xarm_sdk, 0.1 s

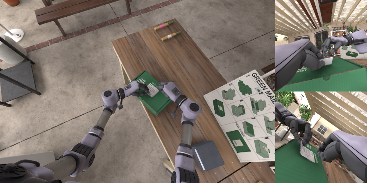R 532 -15 116, 37 56 -74, 41 62 67, 0, tips 15 43 122, 21 52 126, 5 50 124, -12 41 60, -27 39 54. L 487 47 106, 23 -80 -55, -69 27 -68, 0, tips 15 -40 124, 21 -51 125, 5 -50 126, -12 -43 55, -28 -40 51. Base. Camera 213 17 811, 34 11 -93, 31 -95 0
right.set_servo_cartesian([532.4, -15.5, 116.5, 137.9, -0.1, 146.9])
right.set_gripper_position(0)
right.move_thumb(15.1, 42.9, 122.2)
right.move_index(20.9, 52.4, 126.1)
right.move_middle(5.0, 49.6, 124.3)
right.move_ring(-11.6, 41.4, 59.6)
right.move_little(-27.5, 39.1, 53.6)
left.set_servo_cartesian([486.7, 46.8, 105.5, -129.1, -29.2, -142.3])
left.set_gripper_position(0)
left.move_thumb(14.8, -39.9, 124.1)
left.move_index(20.7, -50.7, 125.3)
left.move_middle(5.0, -50.0, 125.5)
left.move_ring(-11.8, -42.9, 55.4)
left.move_little(-27.7, -39.8, 50.8)
base.move(0.0, 0.0, 0.0)

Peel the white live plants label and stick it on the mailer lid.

right.set_servo_cartesian([532.2, -15.6, 116.6, 137.9, -0.1, 146.8])
right.move_thumb(15.1, 42.6, 122.4)
right.move_index(20.9, 49.0, 125.0)
right.move_middle(5.0, 49.2, 123.9)
right.move_ring(-11.7, 41.4, 59.8)
right.move_little(-27.7, 39.0, 53.6)
left.set_servo_cartesian([486.7, 46.8, 104.8, -129.1, -29.2, -142.3])
left.move_thumb(17.1, -52.9, 118.9)
left.move_index(19.7, -41.7, 121.5)
left.move_middle(5.0, -43.9, 122.2)
left.move_ring(-11.6, -42.2, 55.9)
left.move_little(-27.5, -39.8, 50.7)
